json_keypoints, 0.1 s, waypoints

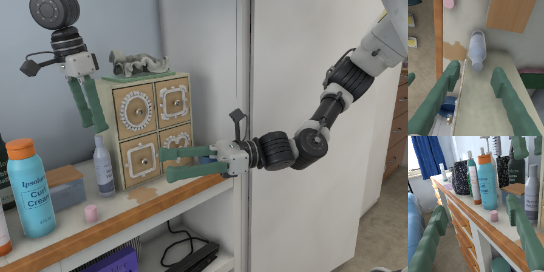R 456 242 854, 45 89 4, 89 -45 0, 91. L 648 311 922, 0 -16 -99, 100 1 0, 49. Camera -45 587 1126, 70 -63 -33, -67 -74 -4
{"right": {"points": [402.5, 134.4, 849.8, 406.3, 266.6, 854.2, 505.8, 216.8, 854.5]}, "left": {"points": [647.5, 330.2, 1040.6, 682.5, 311.2, 922.2, 613.2, 310.8, 922.1]}}

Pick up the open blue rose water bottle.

{"right": {"points": [402.3, 134.0, 848.8, 405.9, 266.1, 853.1, 505.5, 216.5, 853.9]}, "left": {"points": [648.5, 325.6, 1011.9, 683.6, 306.6, 893.5, 614.3, 306.2, 893.3]}}
